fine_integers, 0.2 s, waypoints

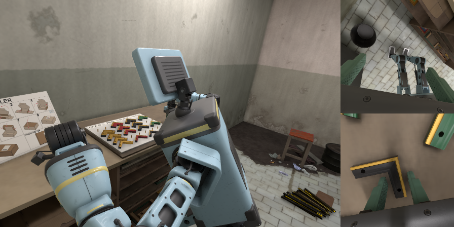R 280 -641 885, 0 0 -100, -90 44 0, 37. L 371 382 1043, 1 -26 -97, 0 -97 26, 110. Base. Camera 64 816 1486, 14 -93 -34, -98 -19 11
28029,-64072,88490,-16555,26669,54,3702,37074,38165,104283,28807,11,91,11000,0,0,0

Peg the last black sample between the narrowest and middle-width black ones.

28036,-64076,89104,-16639,26682,-7,2,37074,38145,104330,28828,66,67,11000,-21,82,-10
